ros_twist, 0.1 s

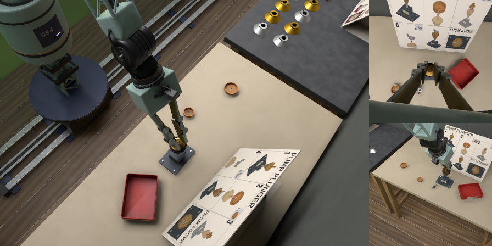R 954 -101 1017, 50 -7 -86, -14 -99 0, 21. Camera 1167 -403 1896, -24 37 -90, 78 62 5

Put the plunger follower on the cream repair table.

twist: {linear: {x: -0.007, y: 0.001, z: 0.088}, angular: {x: 0.01, y: -0.02, z: -0.05}}
gripper: {position: 0.000}
